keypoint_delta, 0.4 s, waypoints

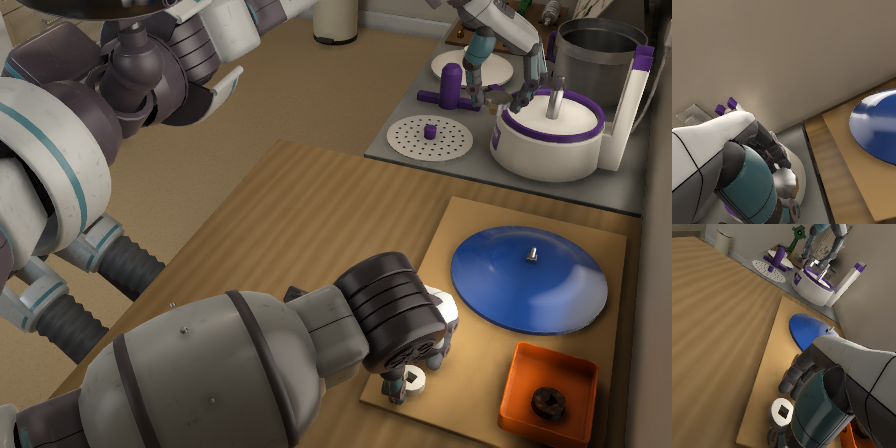R 86 648 502, 0 100 0, 54 0 84, 46, tips 21 25 153, 29 91 154, 6 92 154. L 259 520 949, 0 100 0, -98 0 20, 39, tips 21 -28 153, 30 -86 155, 6 -87 155. Base. Camera 676, 0 64 77, 100 1 0

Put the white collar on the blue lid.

R500505500510499514490500482t500504500i500498500m500496500 L501500499514500498484500504t501473493i499515496m501510496
